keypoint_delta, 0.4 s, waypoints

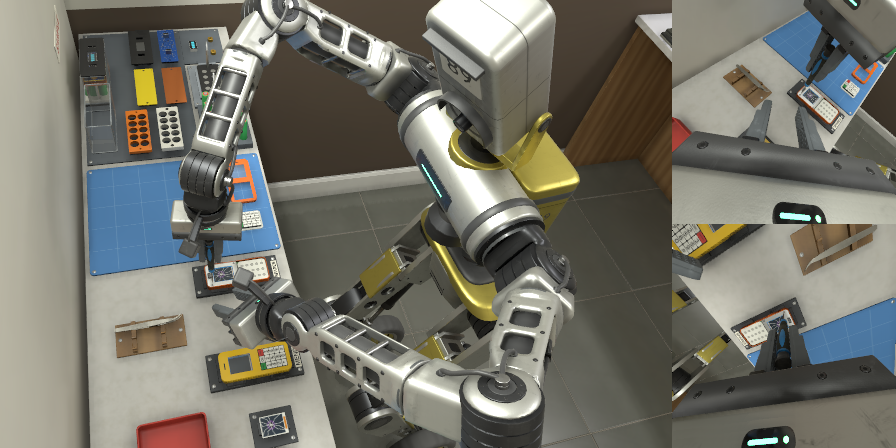R -112 891 608, 1 100 0, -100 1 -6, 16. L -65 867 500, -58 64 50, 66 0 76, 34. Base. Camera 1006, 10 78 61, 99 -12 0

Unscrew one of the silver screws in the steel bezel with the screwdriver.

R499507499483501507517500496 L500500500 B500500500
